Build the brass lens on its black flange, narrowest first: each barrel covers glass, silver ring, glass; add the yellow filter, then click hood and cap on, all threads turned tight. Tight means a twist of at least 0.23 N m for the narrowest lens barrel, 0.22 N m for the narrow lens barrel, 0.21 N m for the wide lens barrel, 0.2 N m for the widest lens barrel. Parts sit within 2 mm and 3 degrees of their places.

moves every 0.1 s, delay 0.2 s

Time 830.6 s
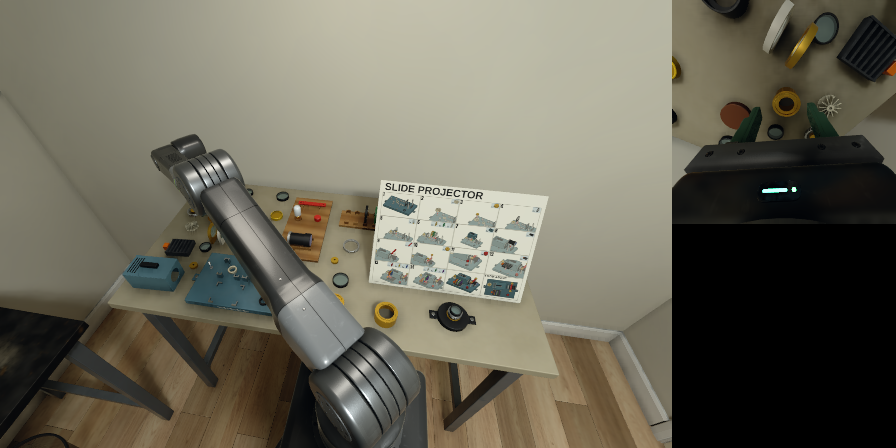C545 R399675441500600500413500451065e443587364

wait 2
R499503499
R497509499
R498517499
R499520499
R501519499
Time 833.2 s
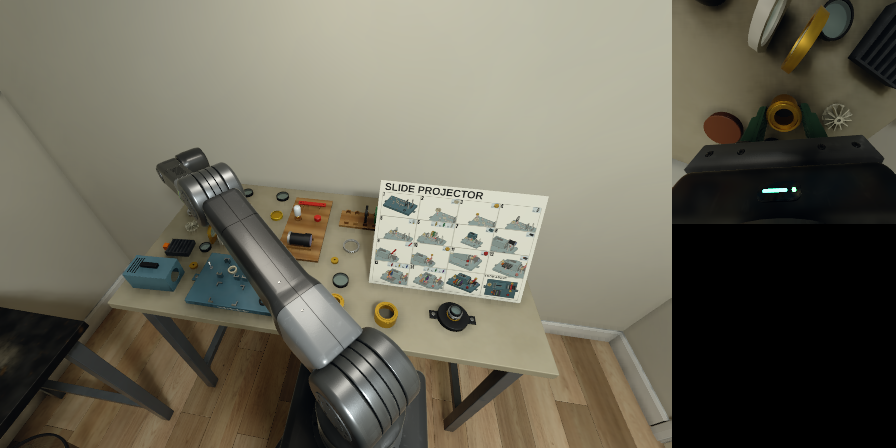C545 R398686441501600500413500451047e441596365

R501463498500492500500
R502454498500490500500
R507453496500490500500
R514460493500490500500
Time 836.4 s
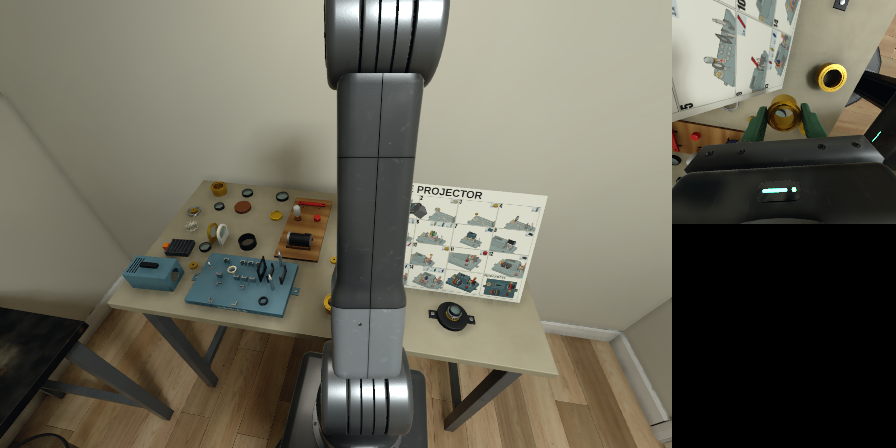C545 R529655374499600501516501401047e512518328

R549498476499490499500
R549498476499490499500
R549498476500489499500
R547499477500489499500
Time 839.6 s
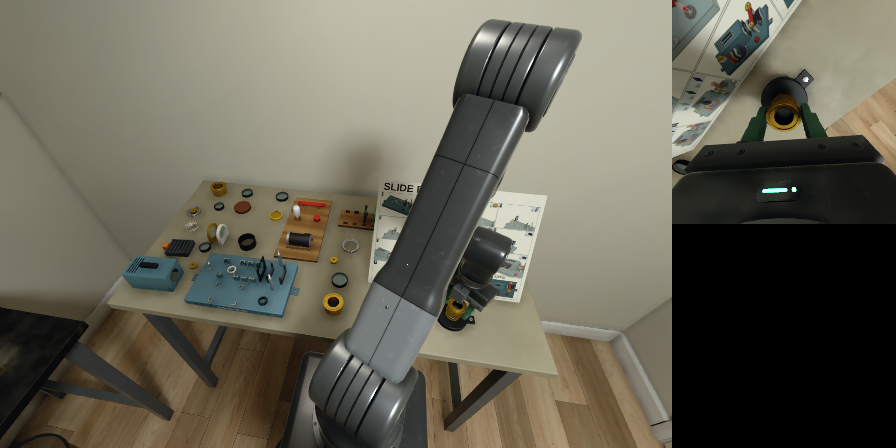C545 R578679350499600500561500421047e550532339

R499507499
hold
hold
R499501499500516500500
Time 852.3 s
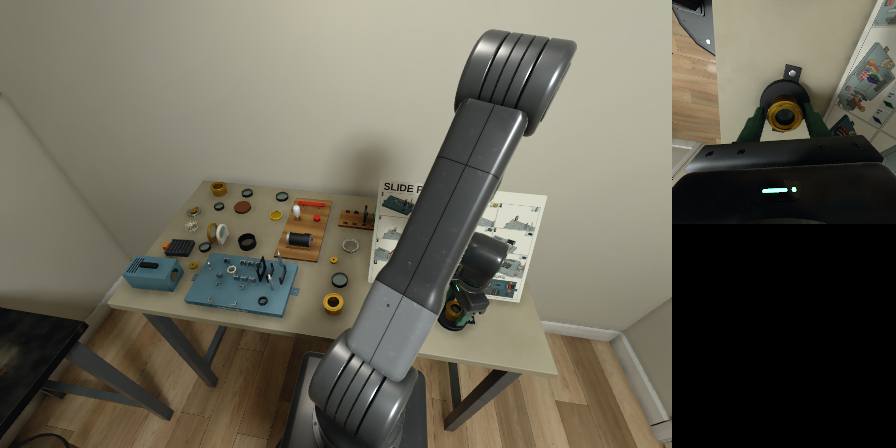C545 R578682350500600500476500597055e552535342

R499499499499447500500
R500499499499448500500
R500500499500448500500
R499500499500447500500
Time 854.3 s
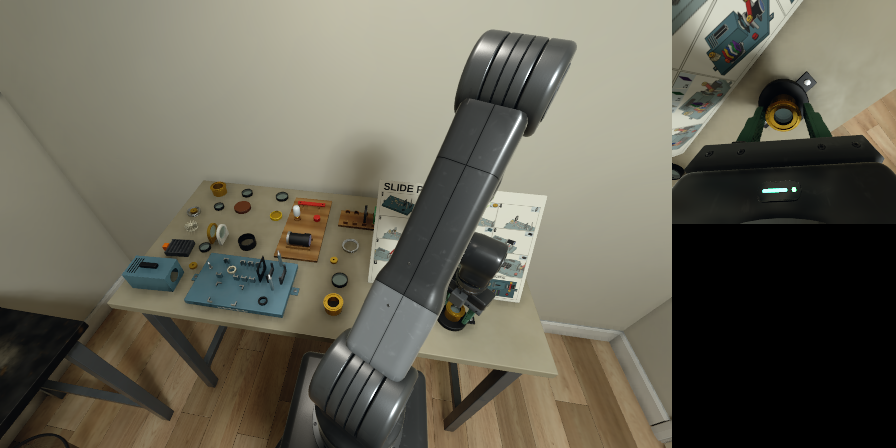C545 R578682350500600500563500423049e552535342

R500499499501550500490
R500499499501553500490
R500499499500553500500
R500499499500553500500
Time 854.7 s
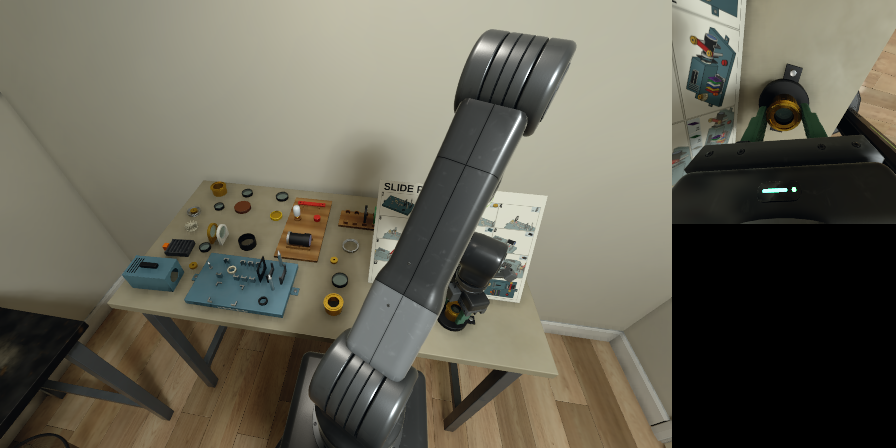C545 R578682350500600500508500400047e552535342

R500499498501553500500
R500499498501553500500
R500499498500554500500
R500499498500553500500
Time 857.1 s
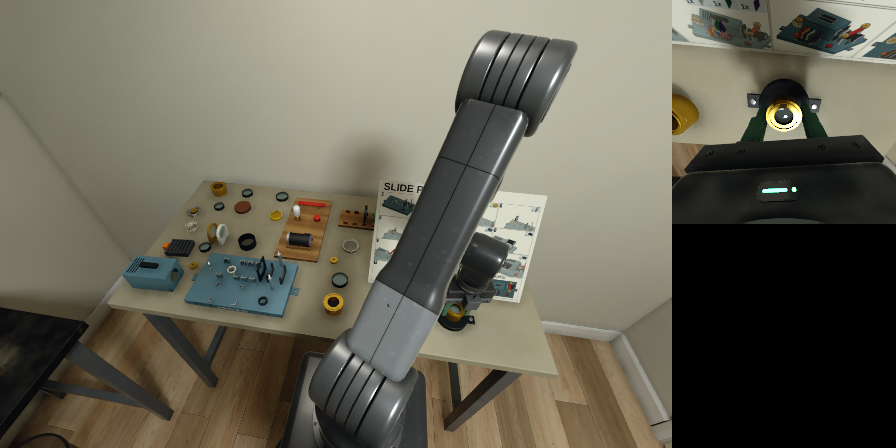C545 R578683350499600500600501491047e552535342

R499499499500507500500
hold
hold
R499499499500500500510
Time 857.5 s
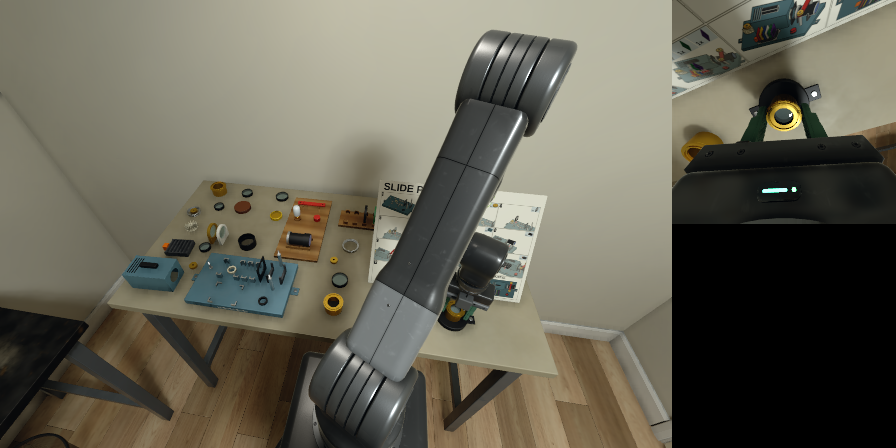C545 R578683350500600500590500457047e552535342

R499499499500497500508
R499499499500484500500
R499499499500469500500
R499499499500458500500
R500499500500451500500
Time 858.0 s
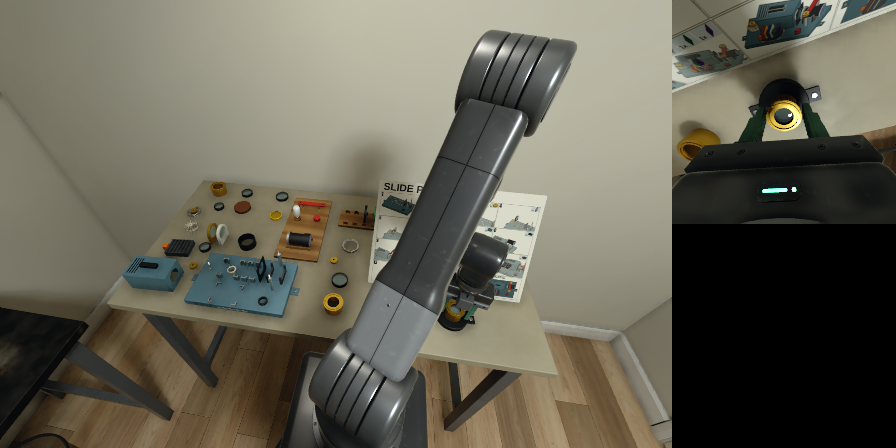C545 R578683350499600500594501466057e552535342

R500499500500448500500
R499499499500447500500
R499500499500447500500
R499500500500448500500
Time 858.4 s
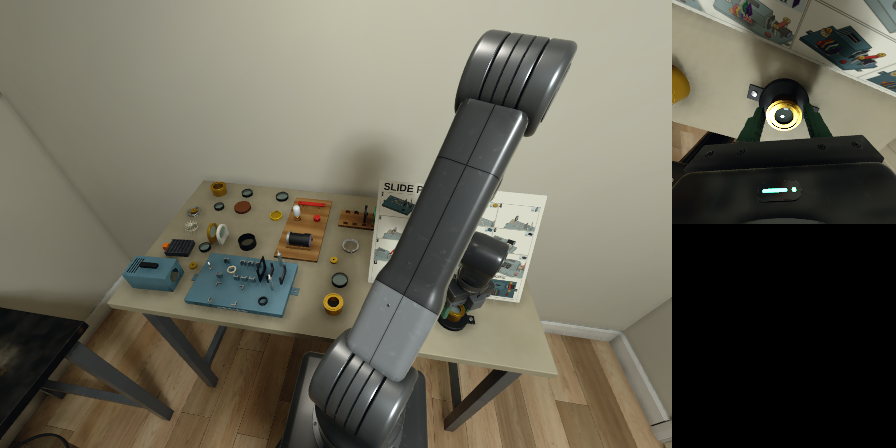C545 R578682350499600500593501537055e552535342

R499499500500448500500
R499499499500448500500
R500499499500448500500
R500500499500448500500
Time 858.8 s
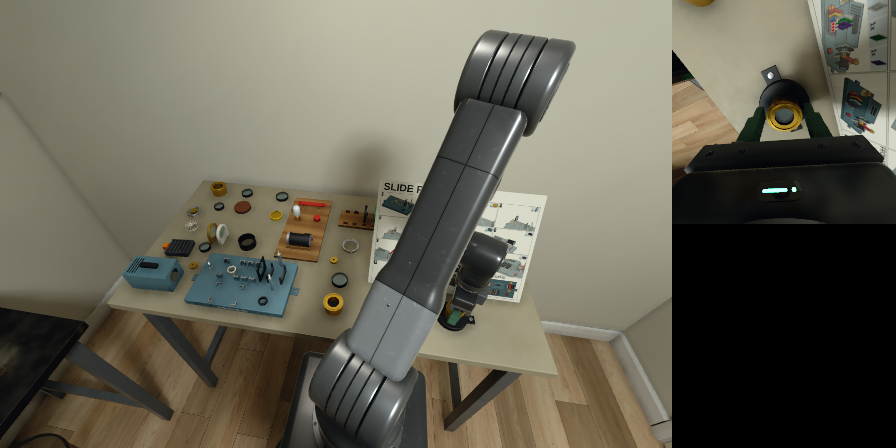C545 R578682350500600499537501593055e552535342

R499500499500447500500
R499499499500447500500
R499499499500448500500
R499499499500448500500
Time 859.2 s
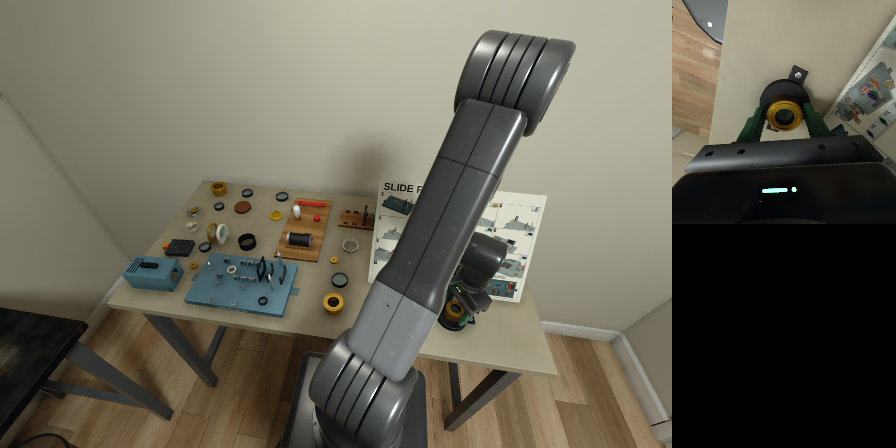C545 R578683350500600499458501591055e552535343

R499499500500448500500
R499499500500449500500
R500500499500454500500
R500500499500463499460
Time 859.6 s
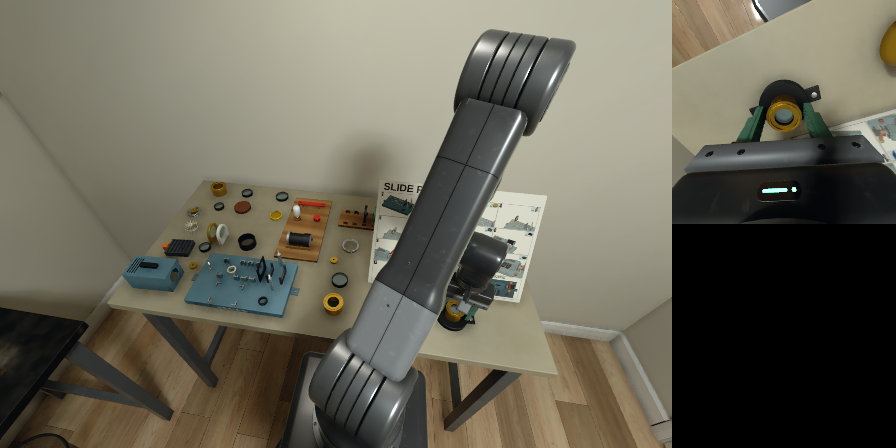C545 R578682350500600500406500533055e552535342

R499499499500479499460
R499499499500495500460
R499500500500513500500
R499500500500528500500
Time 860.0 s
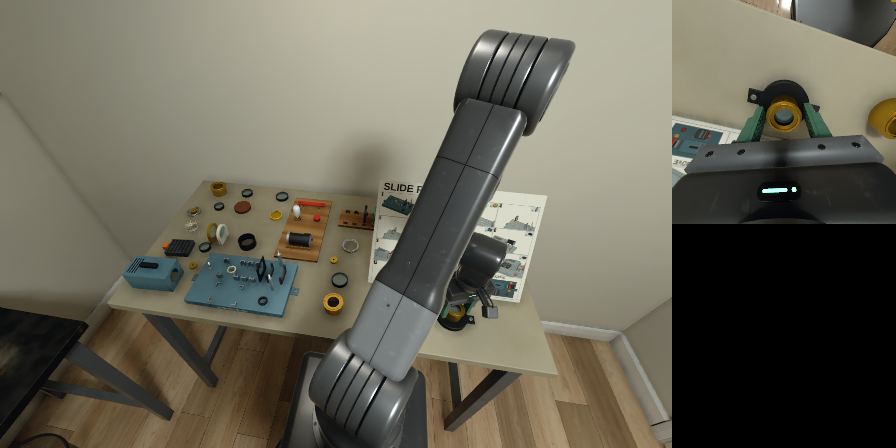C545 R578682350501600500402501479055e552535342

R499500500501539500490
R499500500501546500490
R499499499500549500490
R499499499500549500500
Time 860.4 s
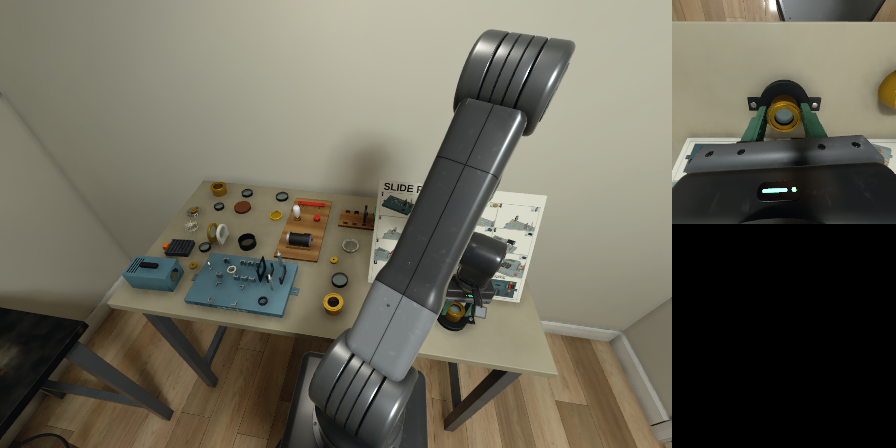C545 R578682350500600500401500516047e552535342

R500499499500549500500
R500499499500549500500
R500499499500548500500
R500499499500548500500
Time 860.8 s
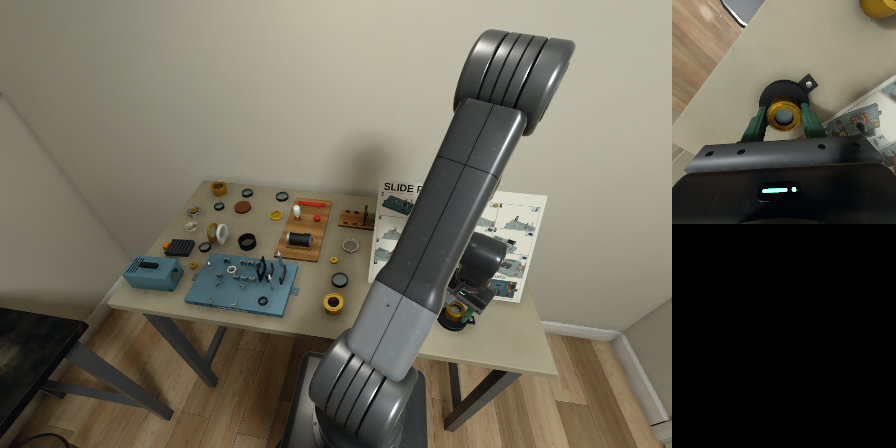C545 R578682350500600499439501579047e552535342

R500499499500543500500
R500499499500537500500
R500499498500525500500
R499500498501514500500
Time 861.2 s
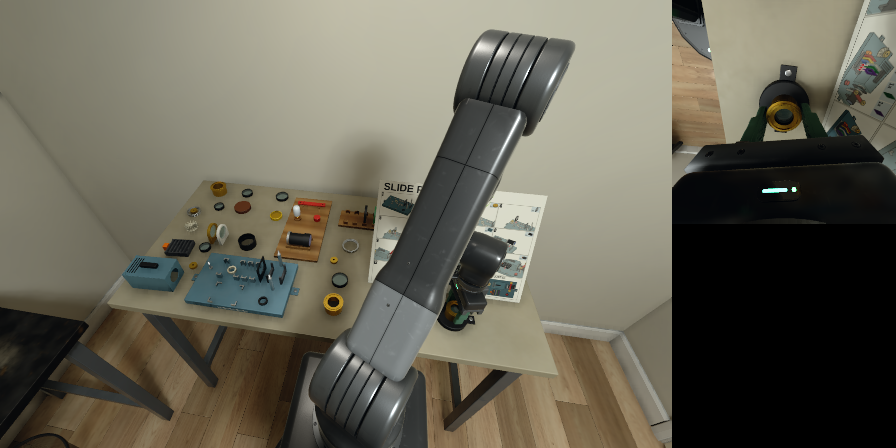C545 R578682350500600500503500600048e552535342

R499500498500508500500
R499500498500506500500
hold
hold
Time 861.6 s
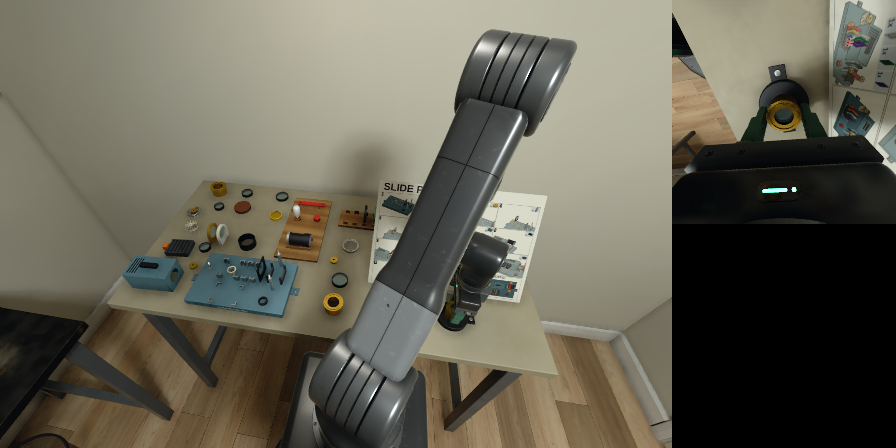C545 R578682350500600500527500596047e552535342

R499500498500503500514
hold
hold
hold
hold
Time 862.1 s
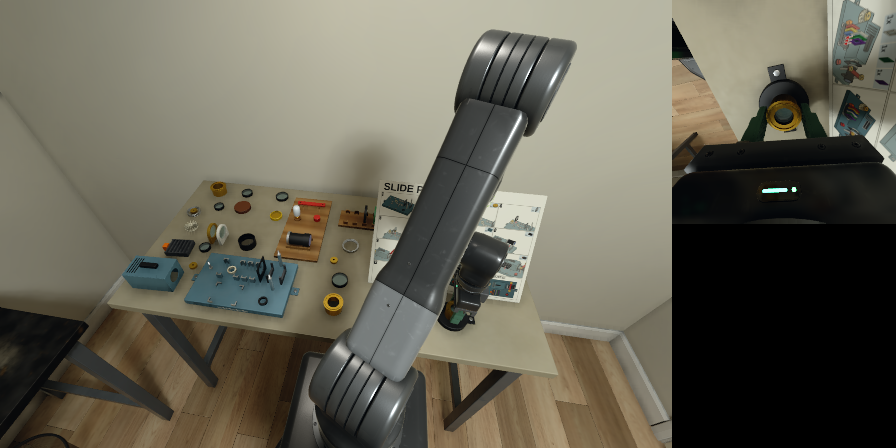C545 R578682350500600500528500596053e552535342

R499499500
hold
hold
hold
hold
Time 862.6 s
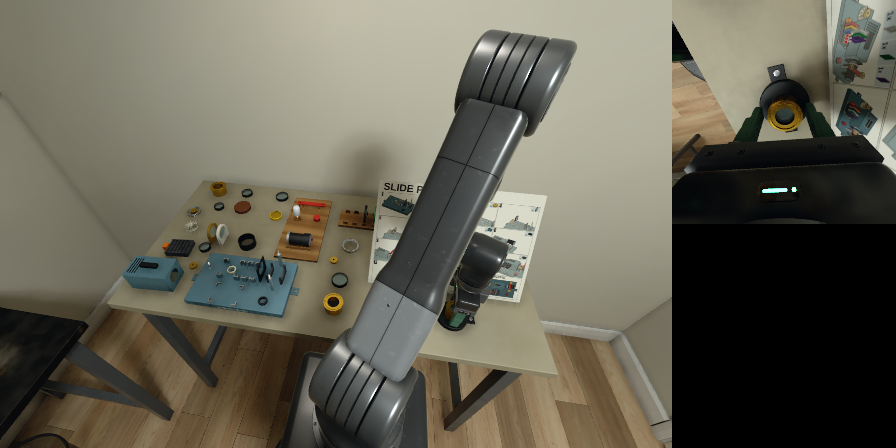C545 R578682350500600500530500595061e552535342

hold
hold
R500500500
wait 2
R499499499
R499498499
R499490499
R499480500500499500500
R497467500500498500500
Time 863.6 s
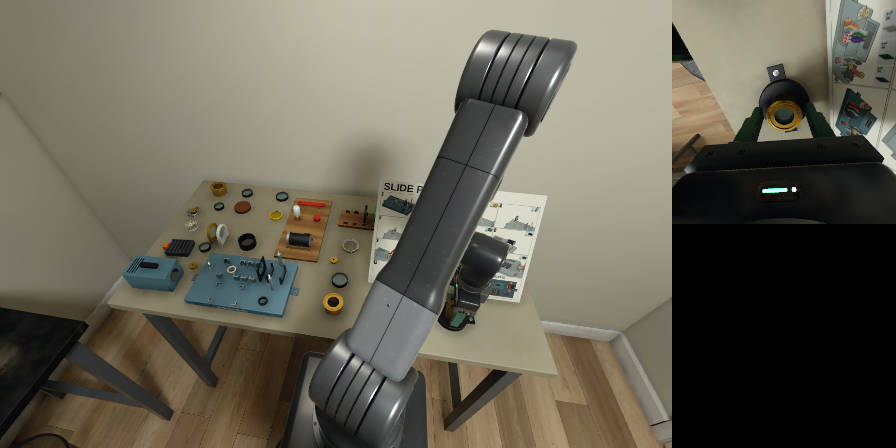C545 R578682350500600500530500595061e552535342

R494459501500497500492
R487463503500497500500
R479473506500497500500
R468484510500497500500
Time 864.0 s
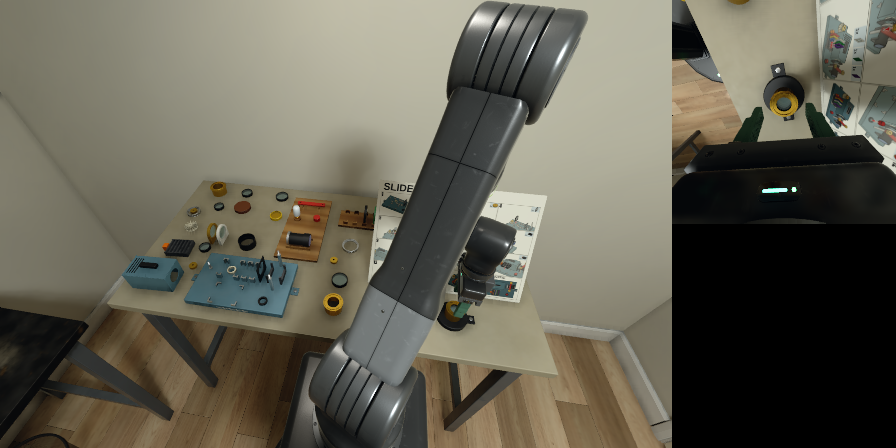C545 R577669350500600500527500596061e544526332

R458492514500497500500
R452496515500497500500
R450498516500497501500
R449500516500497501500
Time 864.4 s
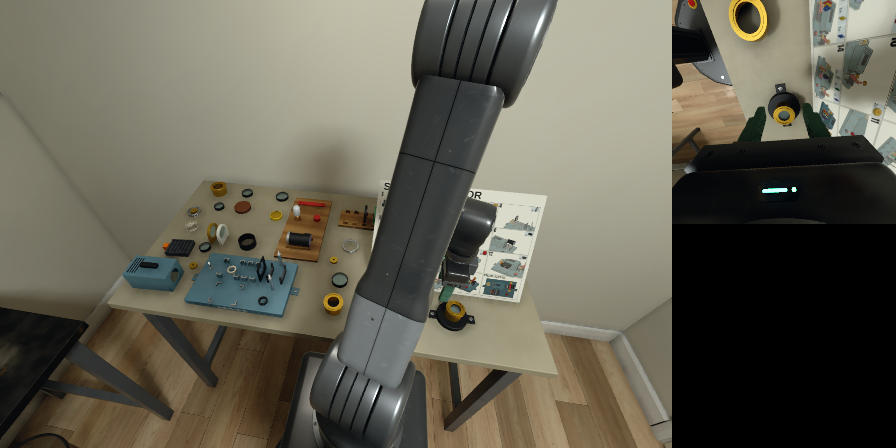C545 R564661355500600500523500597053e531520328

R449500517500496501500
R449500517500496501500
R449500516501497501500
R449500516501497501500
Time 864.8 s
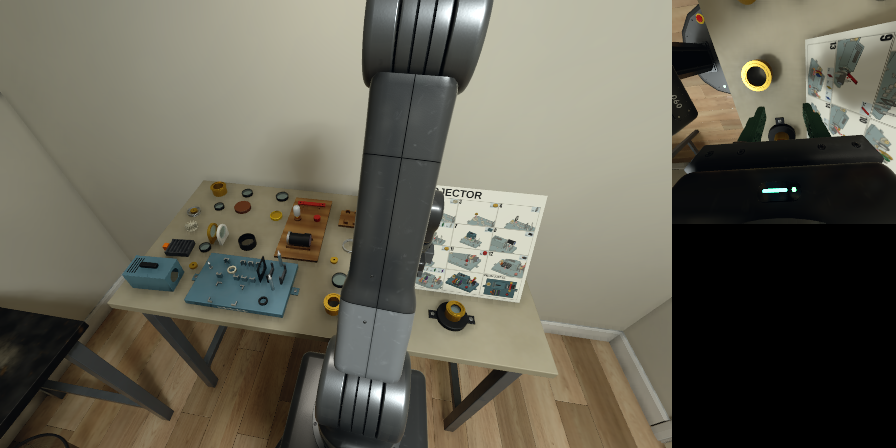C545 R542661362500600499518501598053e519519329

R449500517500497501500
R449500517500497501500
R449499517501497501500
R449500516500497501500
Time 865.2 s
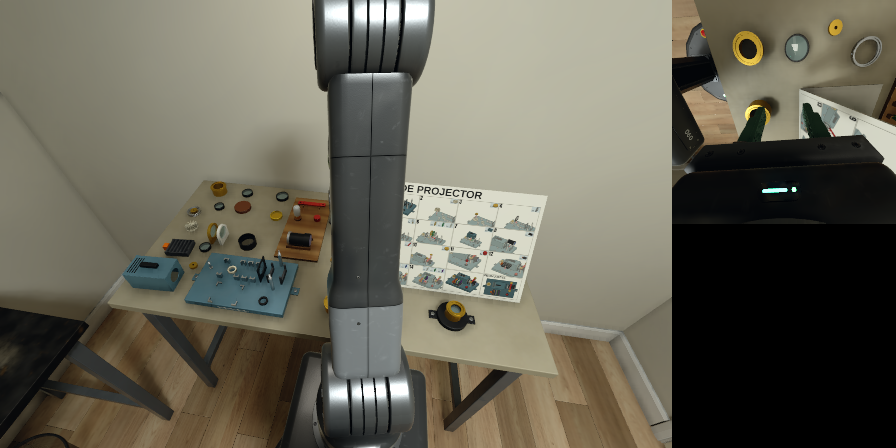C545 R520661370500600499513501599053e506519331

R450500517500497501500
R450500518500497501500
R449500517500497501500
R449500517500497501500
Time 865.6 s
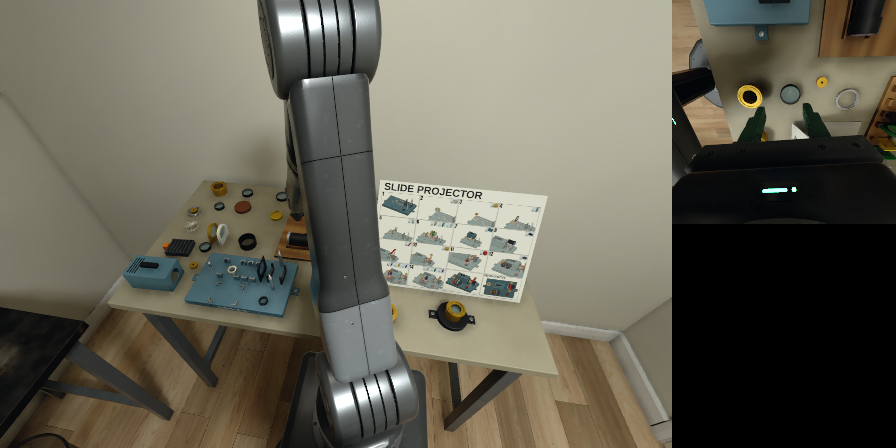C545 R497660377500600499508501600053e495521332

R450499516500497501500
R450499516501497501500
R450500516501497501500
R450500517500497500500
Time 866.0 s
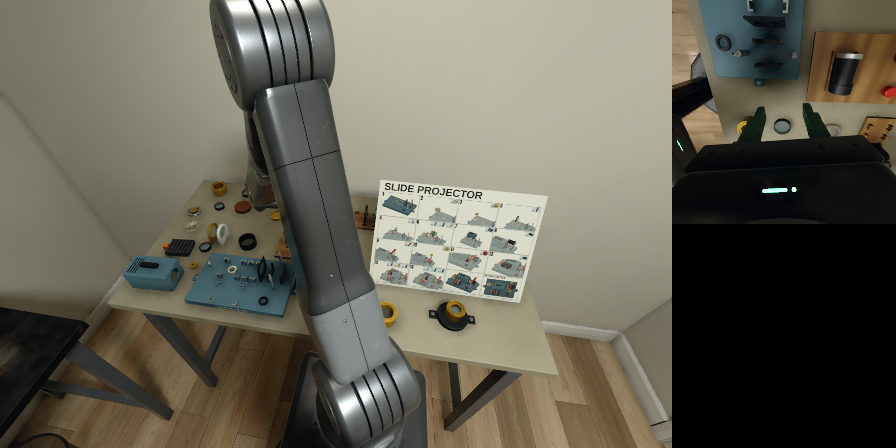C545 R475660385500600499504501600053e484525335

R451499517500497500500
R451499516500497501500
R451499515500497501500
R451499516500497501500
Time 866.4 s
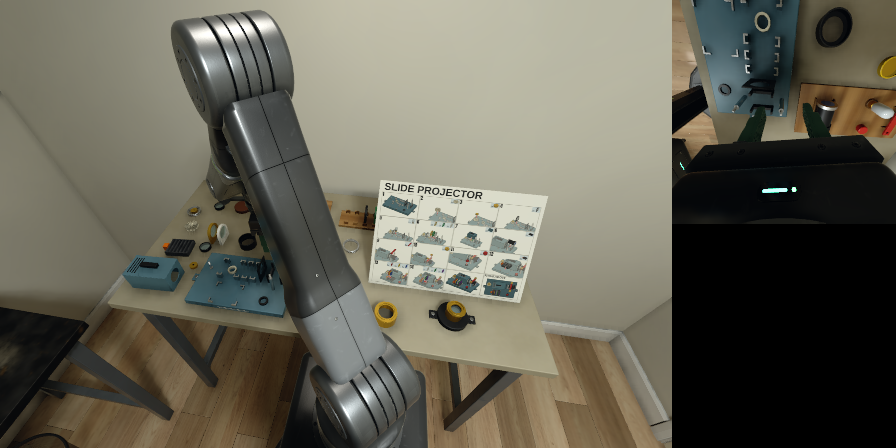C545 R452660393501600499499501600053e473530337

R451499516500497501500
R451499516500497501500
R451499516501496500500
R451499516501497500500
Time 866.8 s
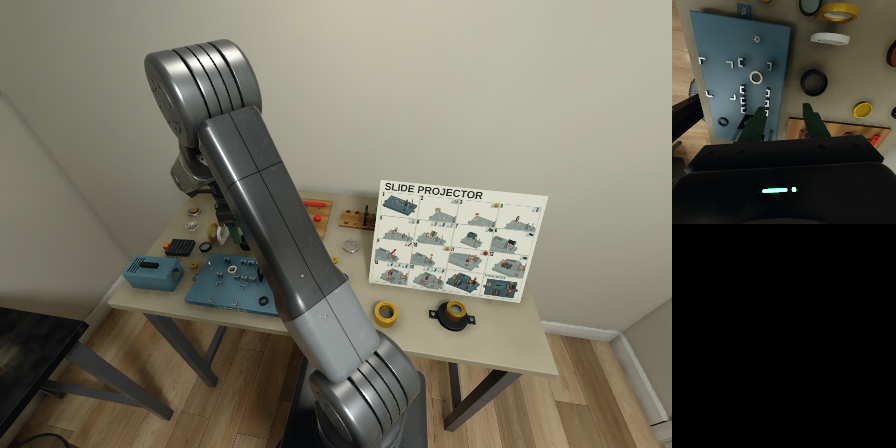C545 R430660400500600499494501600053e462538341

R452501515500497501500
R459506513500497501500
R467514510500497501500
R478524507501497501500
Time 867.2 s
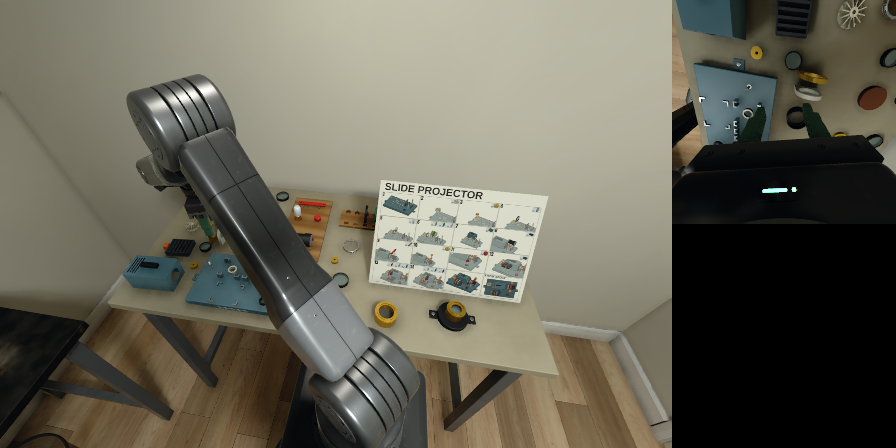C545 R408661408501600499489501599053e451550345

R487531504501497500500
R494529501500498500500
R499522500500498501500
R502511499
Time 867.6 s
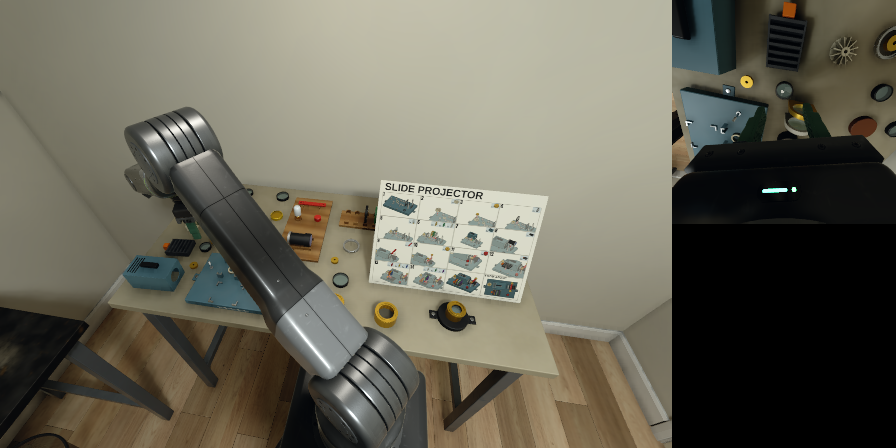C545 R397671412501600499485501599053e443562348

hold
hold
hold
hold
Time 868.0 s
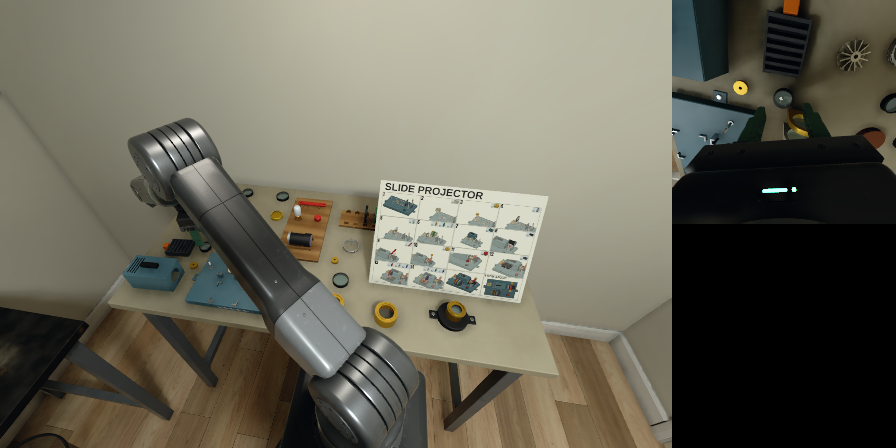C545 R397677412500600499483501599053e441565350

hold
R502498499
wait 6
R500504498
R499511498
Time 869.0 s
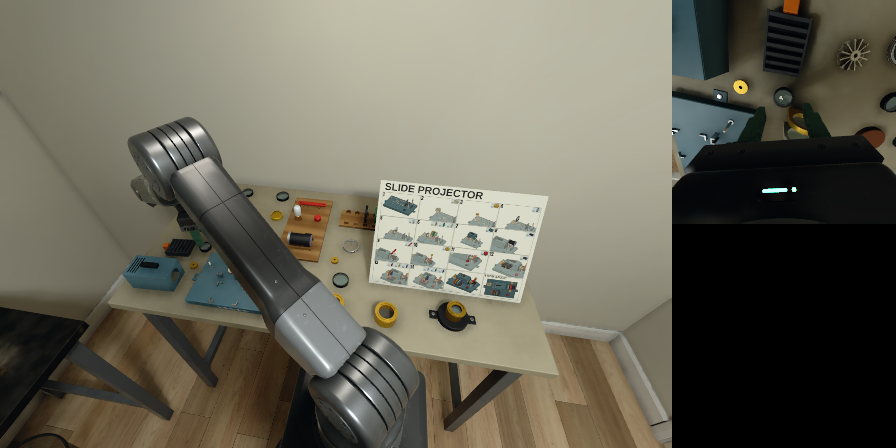C545 R397677412500600499483501599053e441565350

R499518498
R499521499
R500519499
R501513499
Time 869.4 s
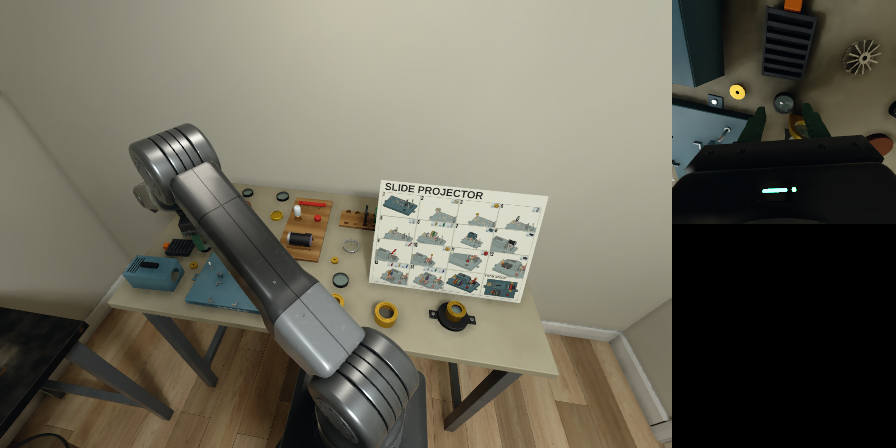C545 R396683411500600499483501599053e440568351

R501506499
hold
hold
R501499499500500500460
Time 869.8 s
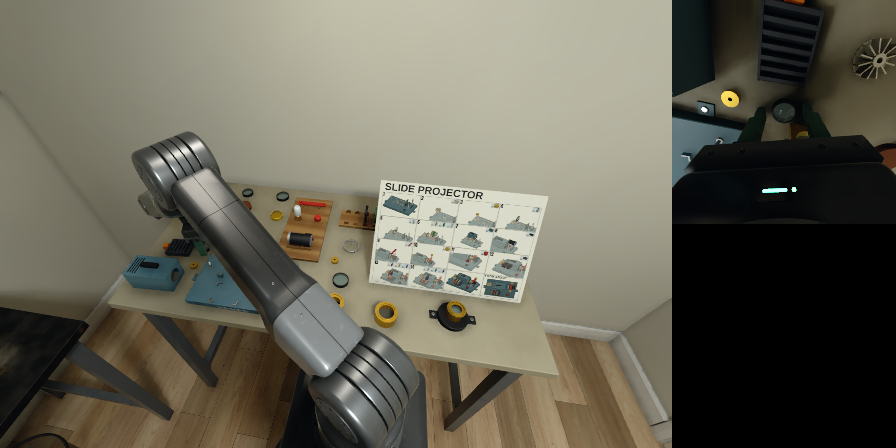C545 R396688411500600499483501599053e438572352

R501499499500500500460
R501499499500500500460
hold
R501498499501500500462
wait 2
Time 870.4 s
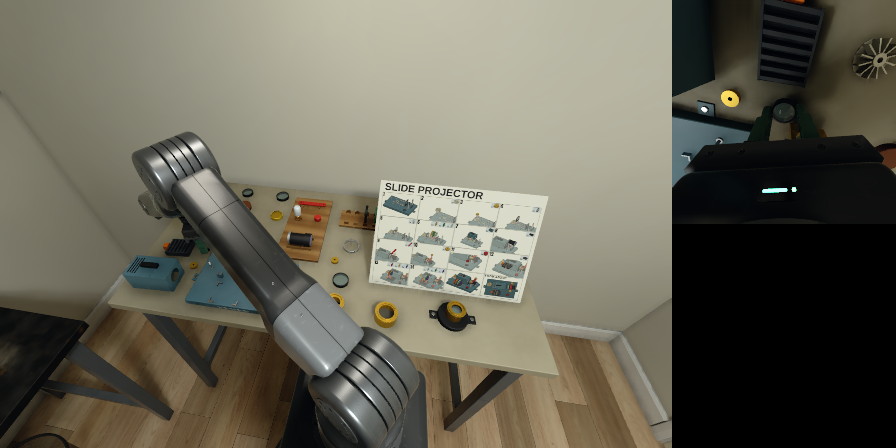C545 R396688411500600499483501599034e438572352

hold
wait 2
R500490499
R500478499
R501464499
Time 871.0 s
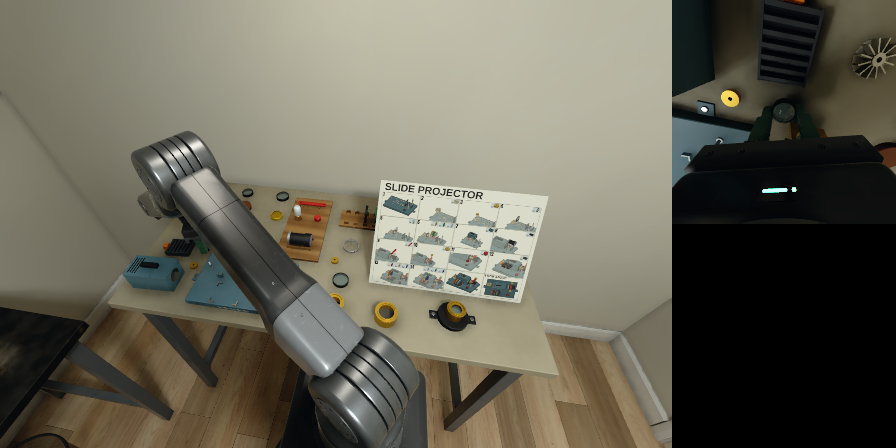C545 R396688411500600500483500599034e438572352

R502454499
R505452497
R509457496
R518467493
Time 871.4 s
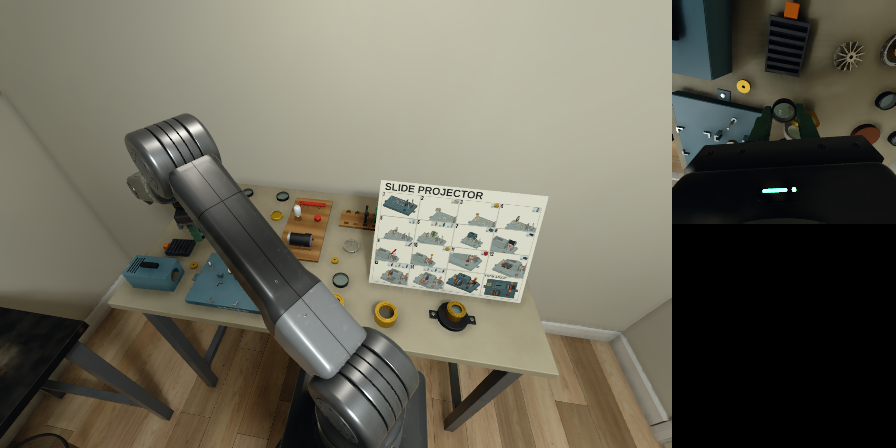C545 R397671411500600500483500599034e442563349

R528478490
R538488487
R546495484
R551498482
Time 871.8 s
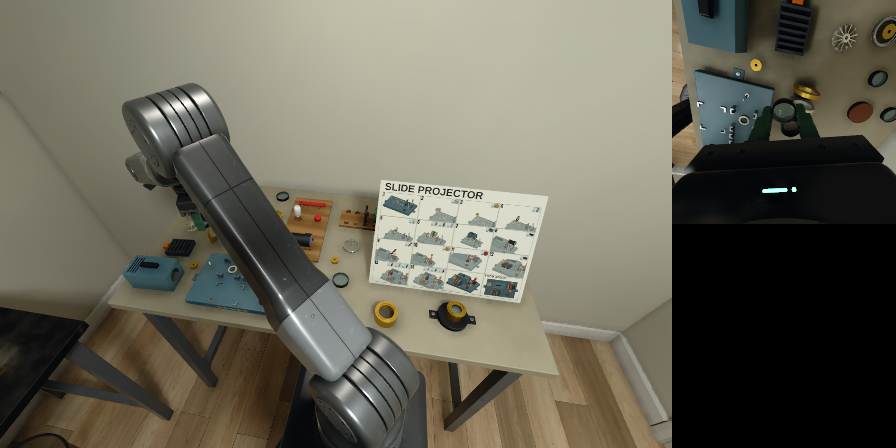C545 R406659408500600500483500599034e449551344

R552499482
R551500482
R551500482
R551499483
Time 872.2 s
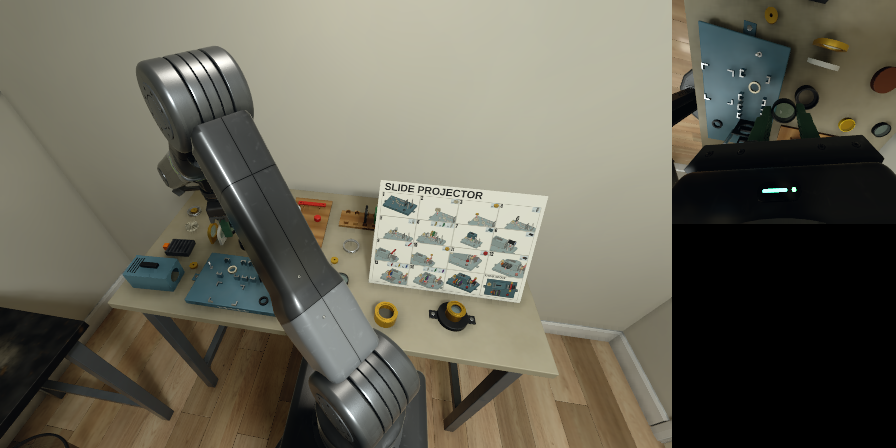C545 R428658401500600500483500599034e460539340

R551499483
R551499482
R551499482
R552499482
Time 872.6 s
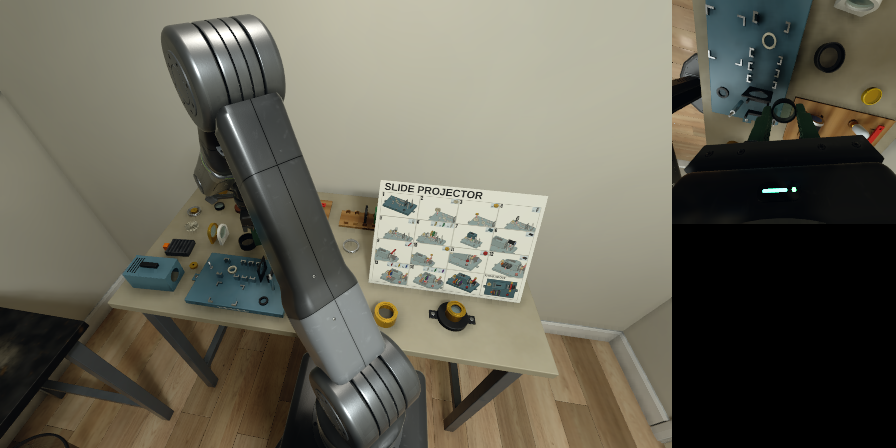C545 R450659393500600500483500599034e472531337

R552500483
R551500483
R551499482
R551499482
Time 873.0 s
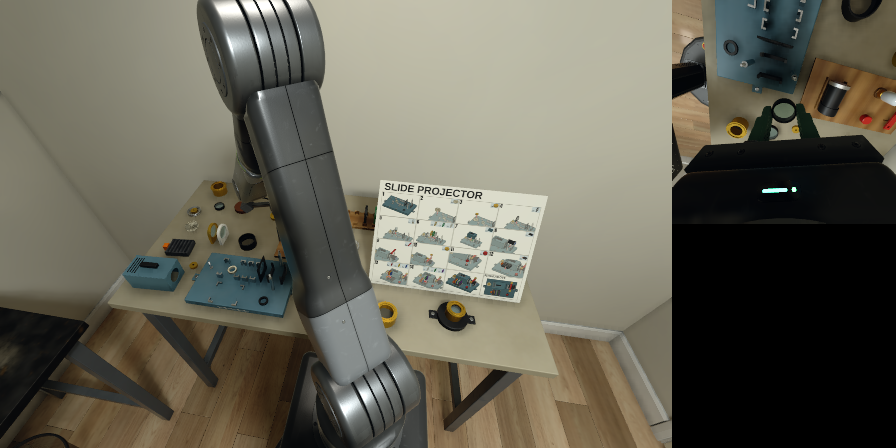C545 R473659385499600500483500599034e483525334

R551500483
R551500483
R552499482
R552499483
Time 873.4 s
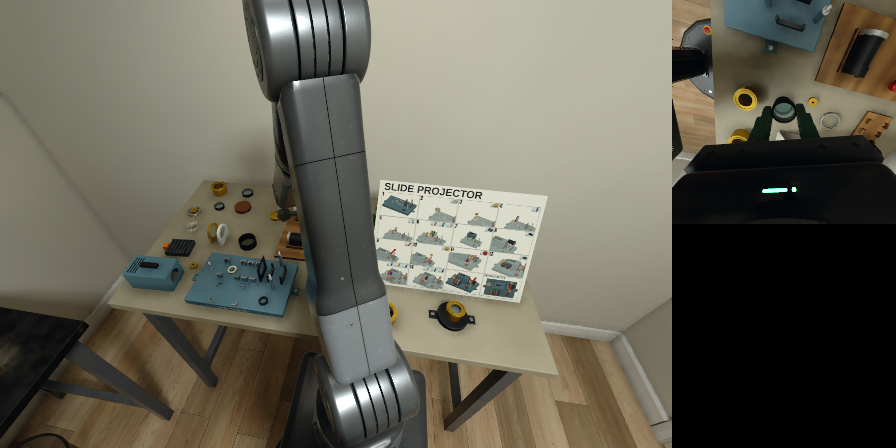C545 R496659378499600500483500599034e494521331

R551500483
R551500483
R551500483
R551500483
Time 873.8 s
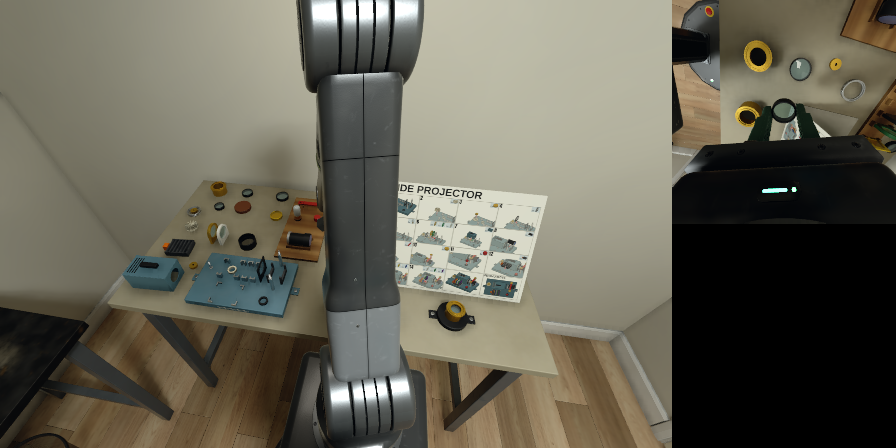C545 R518659370499600500483500599034e505518329

R551500483
R552500483
R552499483
R551499483
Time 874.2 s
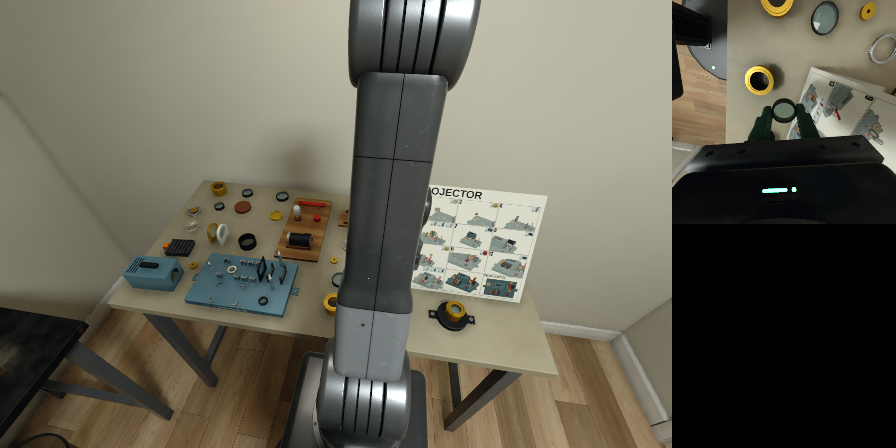C545 R541659362499600500483500599034e516518327

R551500483
R550502484
R547504485
R538510488
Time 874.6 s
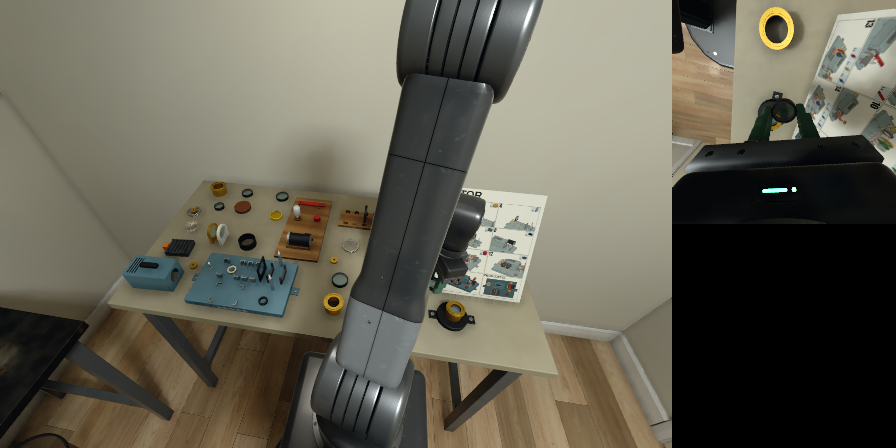C545 R563659355499600500483500599034e529518325

R527518492
R515521496
R505519499
R500511500
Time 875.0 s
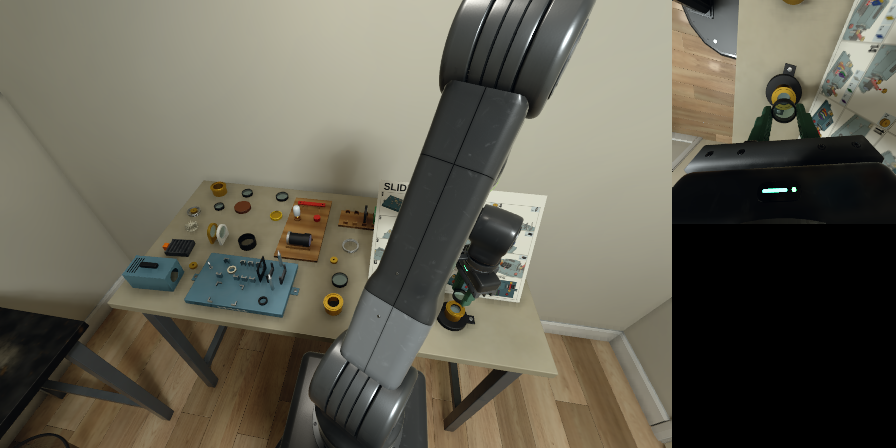C545 R578665350499600500483500599034e541523328

hold
R499499499
hold
hold
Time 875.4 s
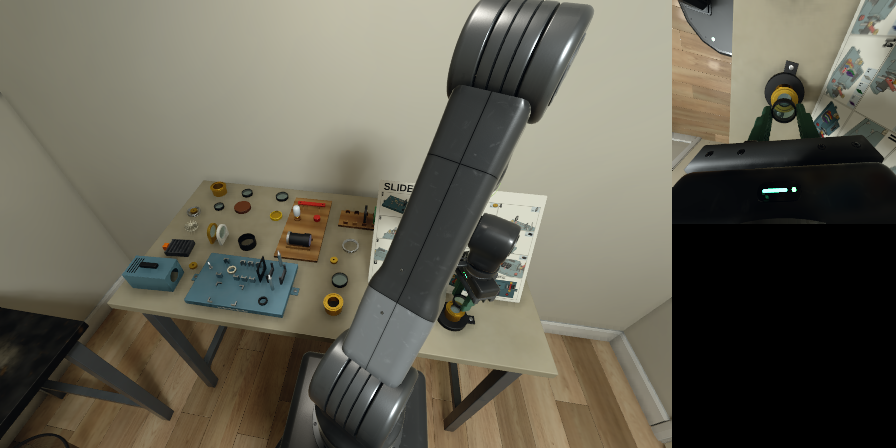C545 R578669350500600500483500599034e545526332

hold
R499500500
R498500500
hold
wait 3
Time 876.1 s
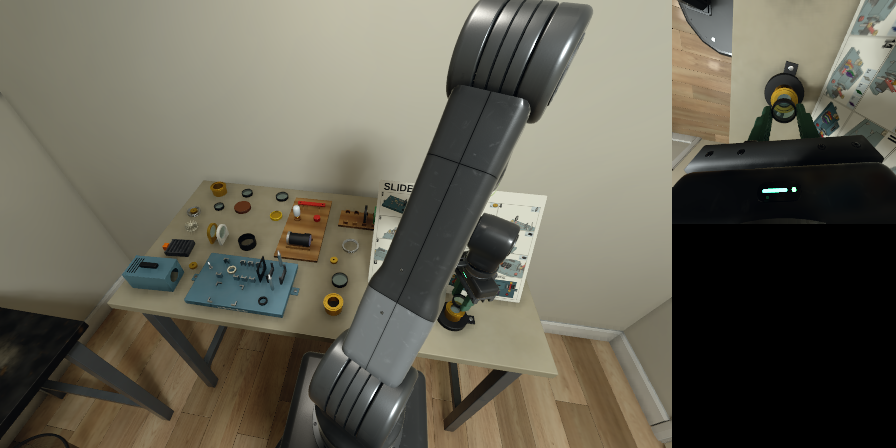C545 R578669350500600500483500599034e544526332

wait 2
R499506500
R499512500
R500514500
R500513499
R499510499
